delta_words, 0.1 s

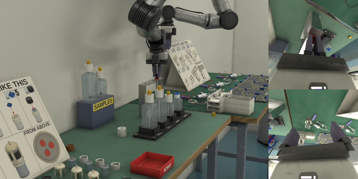R 167 197 1950, 0 100 0, 15 0 99, 94. L 101 305 1724, 0 100 0, 97 0 -24, 9. Base. Camera 479, 0 21 98, 100 2 0

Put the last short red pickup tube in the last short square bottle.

R right 0 L right 0 tipaway 0 close 9 B500500500
